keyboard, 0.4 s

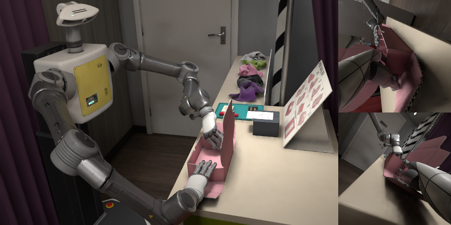R 61 754 946, 24 83 51, 35 -56 75, 41, tips 30 104 101, 27 157 102, 5 166 110, -17 158 102. L 180 709 1180, 62 75 -21, 32 0 95, 0, tips 18 -42 122, 21 -57 123, 7 -48 68, -11 -47 60. Base. Camera 1581, -3 41 91, 100 7 0

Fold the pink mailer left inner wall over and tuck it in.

R> f5 s1 x4 index 1 -2 1 ring -3 1 0 L> a1 r6 w1 thumb 0 4 -1 index 0 -3 0
